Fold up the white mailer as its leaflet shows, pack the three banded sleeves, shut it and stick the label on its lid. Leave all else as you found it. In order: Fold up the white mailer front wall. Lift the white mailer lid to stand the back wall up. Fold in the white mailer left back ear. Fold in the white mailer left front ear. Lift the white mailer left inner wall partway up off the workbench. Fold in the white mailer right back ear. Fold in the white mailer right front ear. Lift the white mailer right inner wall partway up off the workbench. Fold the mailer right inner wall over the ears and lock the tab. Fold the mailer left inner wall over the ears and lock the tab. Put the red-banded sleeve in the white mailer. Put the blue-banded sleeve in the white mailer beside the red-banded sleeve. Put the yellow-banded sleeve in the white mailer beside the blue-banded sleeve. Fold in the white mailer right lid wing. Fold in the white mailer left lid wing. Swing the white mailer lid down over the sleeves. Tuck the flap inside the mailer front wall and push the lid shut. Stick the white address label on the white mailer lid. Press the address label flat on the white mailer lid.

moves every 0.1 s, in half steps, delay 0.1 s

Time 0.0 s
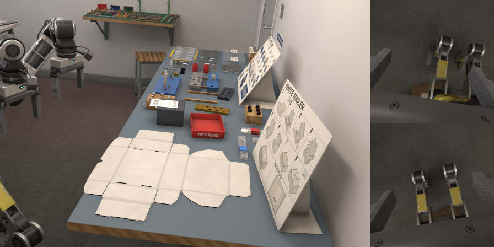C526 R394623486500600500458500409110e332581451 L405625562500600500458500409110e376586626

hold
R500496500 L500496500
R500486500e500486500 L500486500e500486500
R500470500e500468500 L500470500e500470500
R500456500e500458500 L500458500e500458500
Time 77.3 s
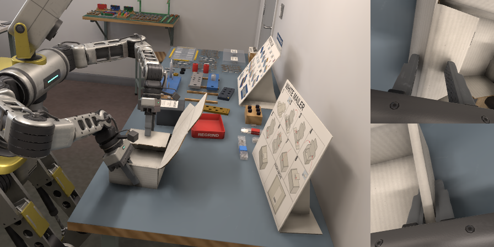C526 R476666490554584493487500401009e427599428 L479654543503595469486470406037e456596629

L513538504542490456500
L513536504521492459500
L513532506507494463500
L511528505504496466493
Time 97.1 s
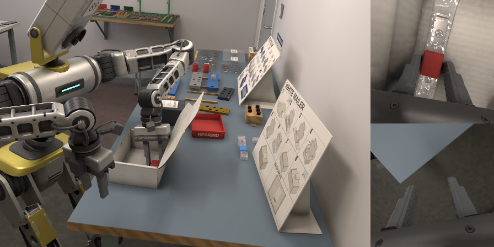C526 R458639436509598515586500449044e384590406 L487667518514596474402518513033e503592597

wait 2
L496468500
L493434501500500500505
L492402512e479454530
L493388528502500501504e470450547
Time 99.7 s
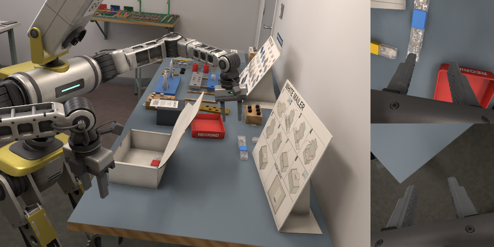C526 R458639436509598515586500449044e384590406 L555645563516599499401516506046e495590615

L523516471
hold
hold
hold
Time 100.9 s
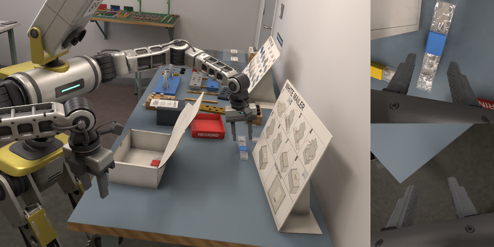C526 R458639436509598515586500449044e384590406 L564662560519598500402519503046e500595607

L506536501
L504516500
hold
hold
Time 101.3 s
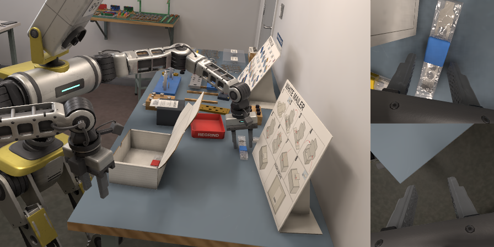C526 R458639436509598515586500449044e384590406 L566668561519598500402519503046e501598606

L498500499500500500494
hold
L500500500500500500494
hold
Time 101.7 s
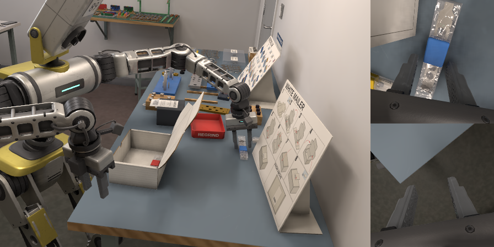C526 R458639436509598515586500449044e384590406 L565668560519598500402519503034e501598606

L500500500500500500494
hold
L500500500500500500494
hold
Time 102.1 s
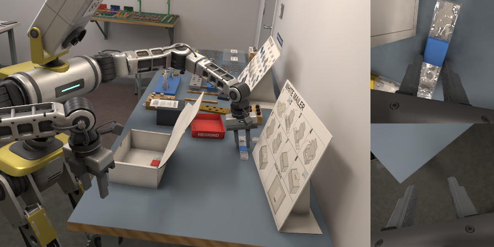C526 R458639436509598515586500449044e384590406 L565668560519598500402519503027e501598606

hold
hold
L496472500500500500494
L487438504
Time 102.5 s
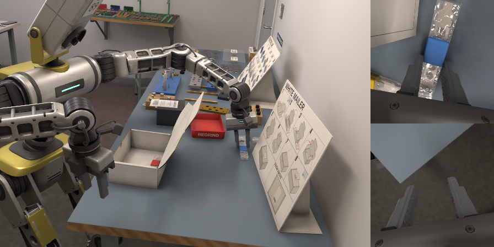C526 R458639436509598515586500449044e384590406 L565668561519598500402519503026e501598606

L471408521501502503500
L457400546500504509500e469466549
L446410572500508518500
L431430589503514526500
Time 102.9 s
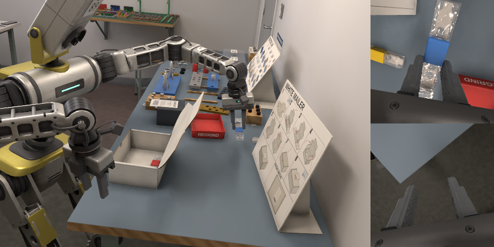C526 R458639436509598515586500449044e384590406 L559648567515599499401515505026e497592613

L411452583504512524500
L393466567503508517500
L377478546502504510500
L368490528
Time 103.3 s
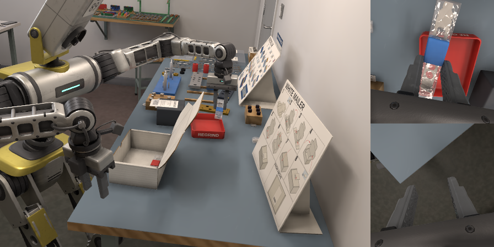C526 R458639436509598515586500449044e384590406 L539639583502600500401502513026e486594628

L364496517
L364498508
L369498486
L381498456
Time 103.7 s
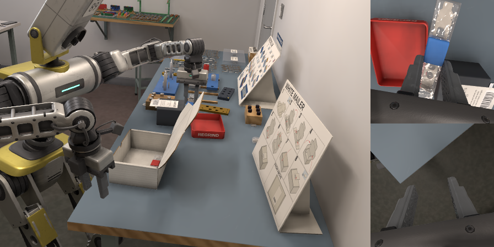C526 R458639436509598515586500449044e384590406 L510638585501600500401501513026e472604640

L412500416
L443500386e566434453
L460502370e586414427
L463506368e585410406
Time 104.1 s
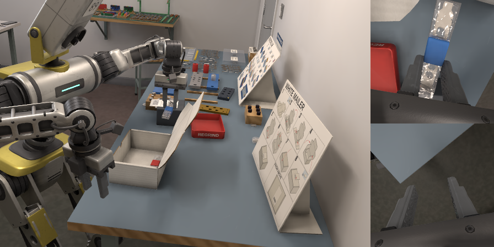C526 R458638436509598515586500449044e384590406 L494637567501600501401501513026e476600637

L459512368e579418387
L454516368e570426369
L449520369e560440362
L447522377e544454359
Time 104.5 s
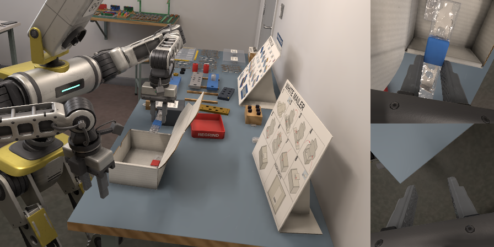C526 R458638436509598515586500449044e384590406 L485640539501600501401500513026e493582614

L455518402
L468514430
L483508462
hold
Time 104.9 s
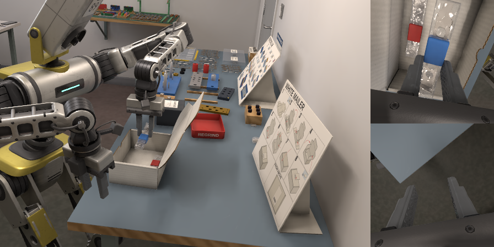C526 R458639436509598515586500449044e384590406 L477643521500600501401500513026e499575589

hold
hold
L498518499
L498536499
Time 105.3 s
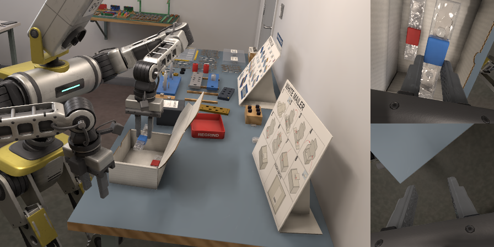C526 R458639436509598515586500449044e384590406 L477644520500600500401500513026e500575587

L499556502
L501568503e512526486
L500574500e513528482
L500570500e512530481
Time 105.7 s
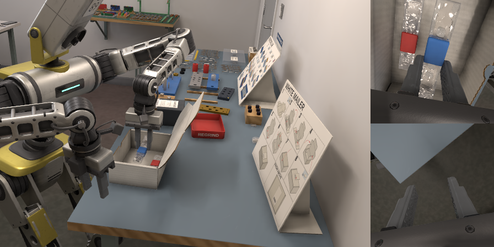C526 R458638436509598515586500449044e384590406 L477658521500600500401500513026e503581584

L500556500
L500538500498500499510
L500520500500500500508
hold
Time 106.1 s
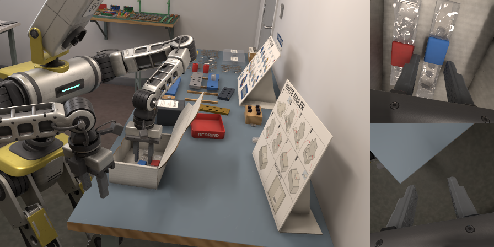C526 R458639436509598515586500449044e384590406 L477667521500600500401500513033e504585582

L500500500500500500500
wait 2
L500470500
L500436500500500500505
L504402509
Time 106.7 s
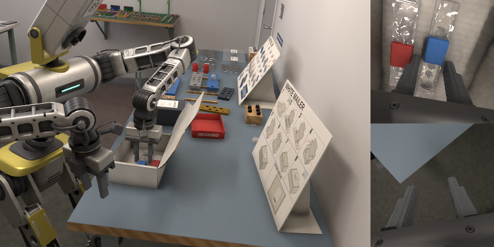C526 R458639436509598515586500449044e384590406 L477665521500600500401500513034e504585582

L511388523500500500507e474452556
L525404557e469470589
L538432590500500500504e464504621
L546460614e456536637
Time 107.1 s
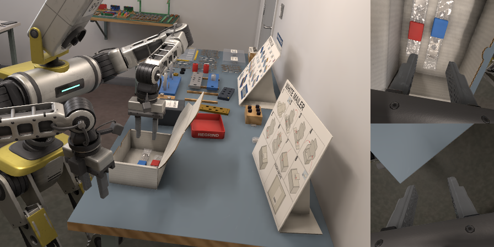C526 R458639436509598515586500449044e384590406 L479644526500600500401500513042e499576595

L548478623e445554636
L544490627
L539496631
L537500632
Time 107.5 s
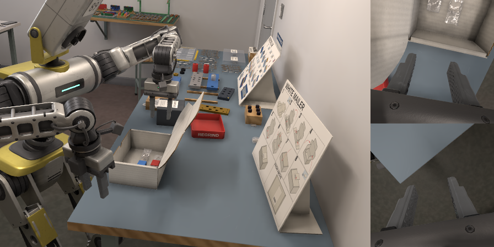C526 R458639436509598515586500449044e384590406 L490637555500600499401500513046e483592630

L539500627503498499500
L565502602499482497500
L597504575494464495500
L620506538491448491500
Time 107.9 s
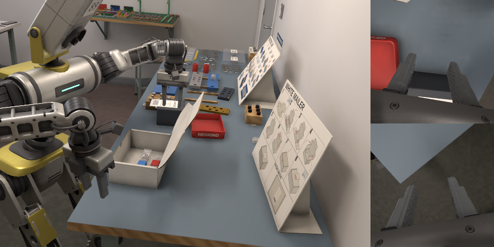C526 R458639436509598515586500449044e384590406 L499637576501600498400501509046e471604641

L631506507488436487500
L636506492487430487500
L637508490485430486500
L639514491485430486500e542468465
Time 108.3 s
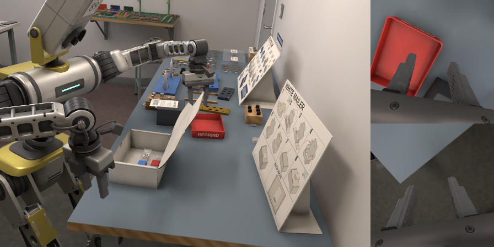C526 R458639436509598515586500449044e384590406 L525638580510599491406506466046e474602639

L638520493485428486500e541464462
L637524495486428484500
L634532495485430486500
L633538497483430485500
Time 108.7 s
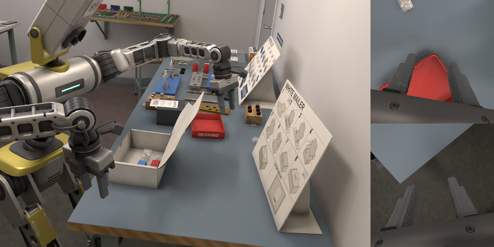C526 R458639436509598515586500449044e384590406 L553641579525596488436507424046e484595630

L628538499485432486500
L603530500488446487500
L572520498492462489500
L538512499496478494500e517496470
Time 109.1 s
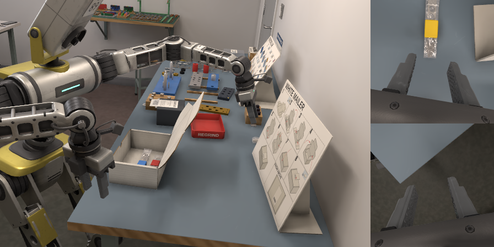C526 R458639436509598515586500449044e384590406 L578648578537593492477501403046e494594617

hold
hold
hold
hold
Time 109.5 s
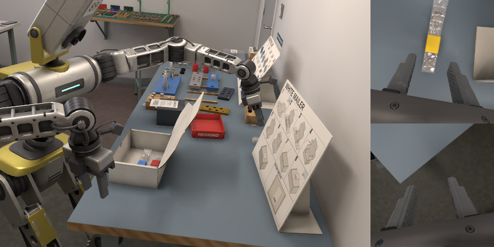C526 R458639436509598515586500449044e384590406 L583649578540591495487500401046e497593613

hold
L507514499
L514528498500498500500
L522542496
L529550492500498500500
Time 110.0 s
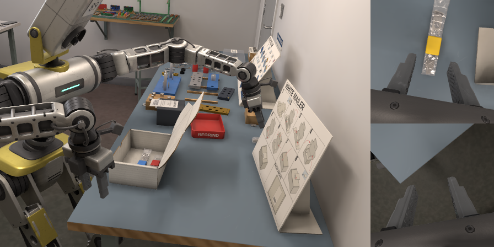C526 R458639436509598515586500449044e384590406 L585652578540591495487500401046e498595612

L530558495
L527556496
L521544497
L513530497
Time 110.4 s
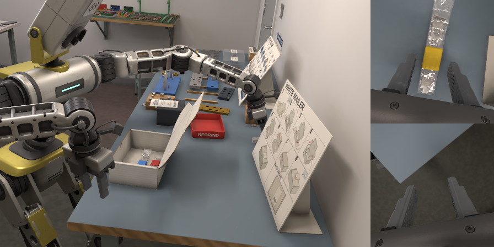C526 R458639436509598515586500449044e384590406 L590664577540592496488500401046e502600604

L507516499
hold
hold
L500500500500498500494
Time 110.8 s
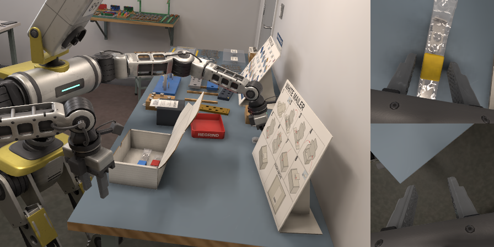C526 R458639436509598515586500449044e384590406 L592668577540592495488500401046e503603601

hold
L500500500500500500494
hold
L498498499500500500494
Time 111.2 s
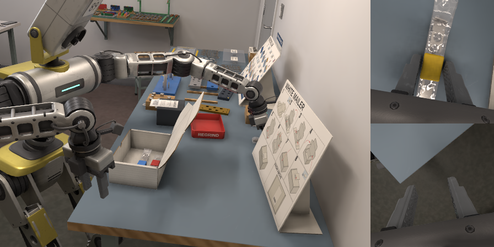C526 R458639436509598515586500449044e384590406 L592668577540592496489500401034e503603601

hold
L500500500500500500494
hold
hold
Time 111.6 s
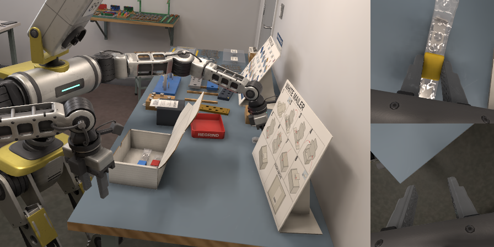C526 R458639436509598515586500449044e384590406 L592668576540591496489500401026e503603601

hold
L488474501500500500494
L474446503e480462539
L451422504500504500500e470452561
L429416503500510500500e457458577
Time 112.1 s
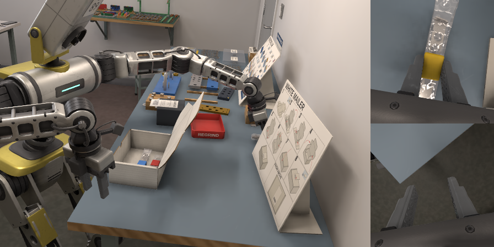C526 R458639436509598515586500449044e384590406 L589661577540591496488500401025e500597609

L410424502500526500500
L394438501499540502500
L389448498499548502500
L390454496499550502500
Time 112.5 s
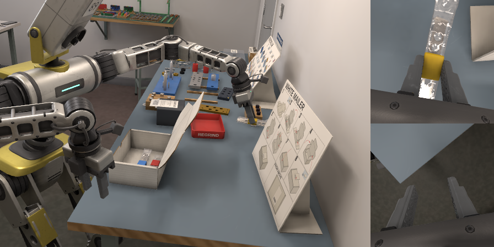C526 R458639436509598515586500449044e384590406 L569645577539591487468500405025e486595628

L410464497502542501500
L438476498502530501500
L467488499
hold
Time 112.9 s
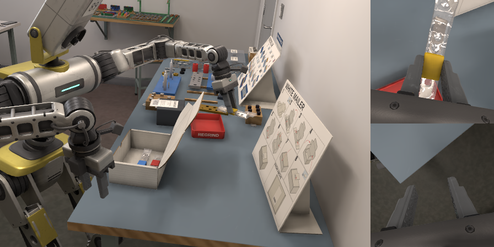C526 R458639436509598515586500449044e384590406 L553639576535591478445501416025e479599635

hold
L503500499500502500500
hold
L500500500
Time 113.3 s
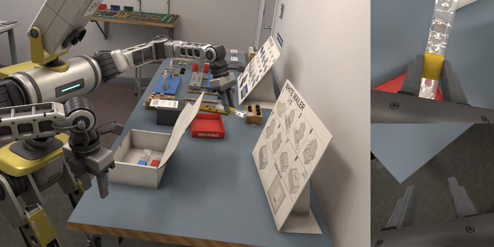C526 R458639436509598515586500449044e384590406 L552638576534591477443500418025e479599635

B499500501
B495500509
B489500524
L498500504 B481499542
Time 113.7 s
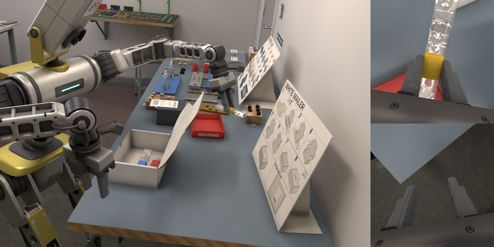C526 R458639437509598515587500450044e385590407 L551638578534591478444500417025e477599636

R501498503 B474499556
L498498504 B470498564
B468498568
R500500500 L500500500500498500500 B469498567
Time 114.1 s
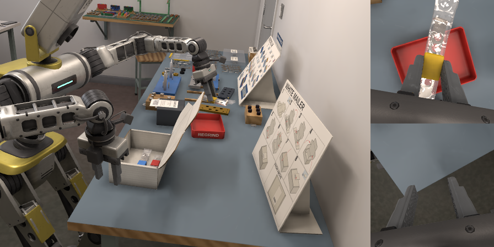C526 R463638452506598517593500464044e395590411 L533638606537591483457500410025e452600652

B472499561
B477499550
L501500498 B484499535
L502500496 B492499517
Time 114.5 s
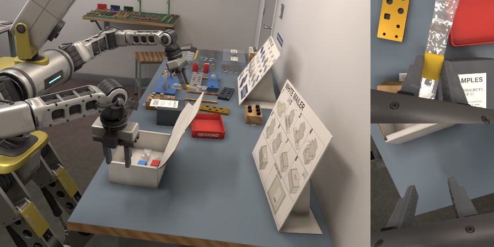C526 R466638471503598517598500481044e406590418 L506638635540591490475500403025e418600665

R501502498
R500502496 L504500497
L501500498
hold
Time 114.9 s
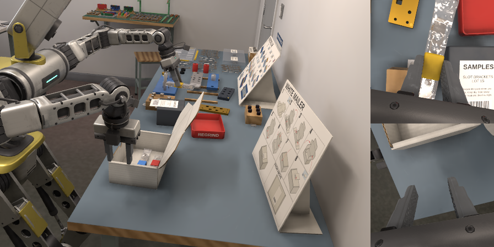C526 R466639473503598517599500484044e408590419 L502638638540591491478500403025e413599666

R499500502 L500500500500502500500
hold
hold
hold
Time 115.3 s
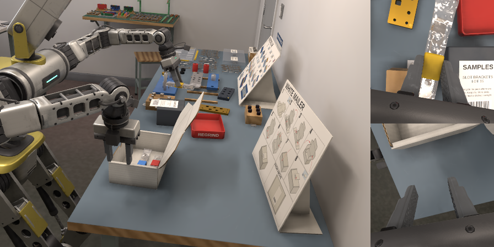C526 R465639473503598517599500484044e408590419 L502638638539591491477500403025e413599666

L491500473500510500500
L479500443499522502500
L468500412499532502500
L462502394498540504500
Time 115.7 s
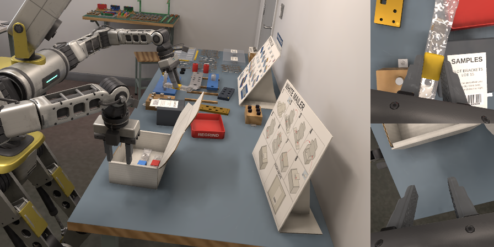C526 R465639473503598517599500484044e408590419 L499638630538592487467500406025e413599666

L458502383496544503500
L456502382496544503500
L458502383498544504500e535476484
L458502383497544505500e542468479
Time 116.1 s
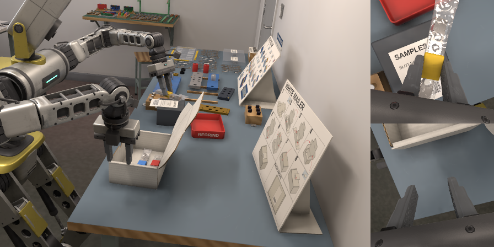C526 R465639473503598517599500484044e408590419 L490639605530592475439498421025e417598665

L458500383496544504500
L457500385496544503500
L458502383496544503500
L461502382498544504500e566468448
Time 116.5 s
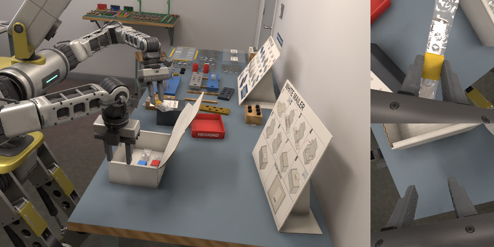C526 R465639473503598517599500484044e408590419 L481639580518592465417495445025e427591659

L465504382498544504500e572472436
L470506382496544503500e572478427
L473508379496544503500e573484416
L478508377496542503500e572494404
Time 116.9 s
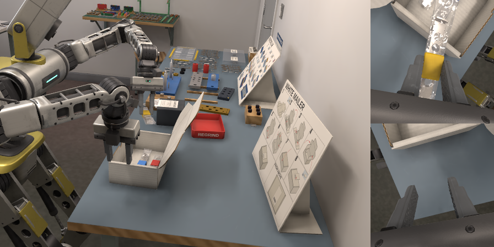C526 R465639473503598517599500484044e408590419 L474640555503592461404492475025e443586645

L481510377496542503500e566498394
L485512383496542503500
L487508406497534501500
L489506436497522501500
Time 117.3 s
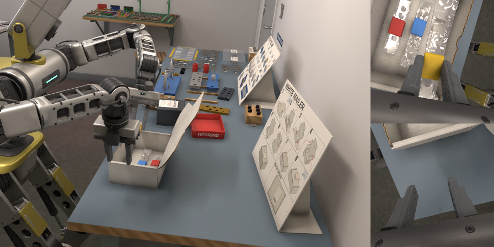C526 R465639473503598517599500484044e408590419 L470643529488591461401489506025e457585623

L496502469498512499500
hold
L502500501500500500500
hold
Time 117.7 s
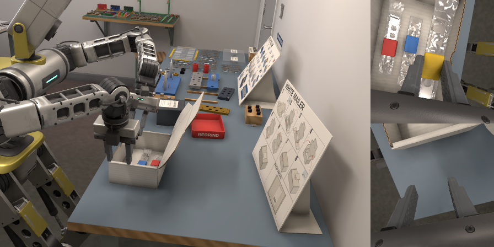C526 R465639473503598517599500484044e408590419 L469643523485591461401490514025e461587614

R504500497504502502500 L500502500
R521496490521514504500 L500516500
R544490479538528508495 L497534501
R570486468547536510500 L495554502e504518500
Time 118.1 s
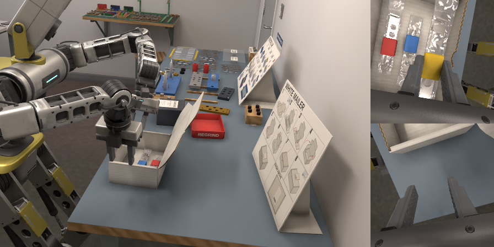C526 R468638472502596527597504478042e407591418 L468645523485591461401490513025e461588614

R589482462548538511491 L493568501e505522498
R597484462548536511500 L493574501e507530495
R597494466548536511500 L492572503e506532496
R594518487548536511500 L495556502
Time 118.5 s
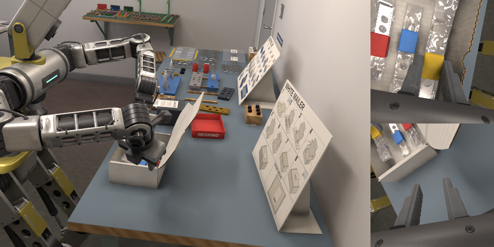C526 R487635464506581558587524457030e411595420 L467660523485591461401489513025e462593614

R586542507547536510500 L496540500500500500510
R564546519533526505500 L498520499500500500508
R540536518519516503500 L499506502503500499500
R518518513 L502502501514500494500
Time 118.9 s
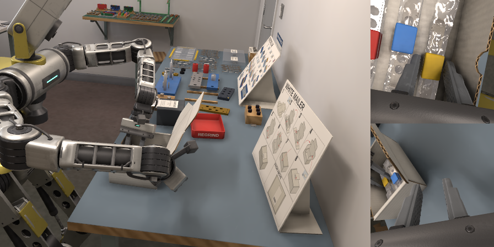C526 R504643466517561577574544449030e422606426 L466667523485591462401490514033e463597613

R504508504 L502504501529502492500
L503504499537502489500
L503506499537502489500
L503506499537502489500e498468423
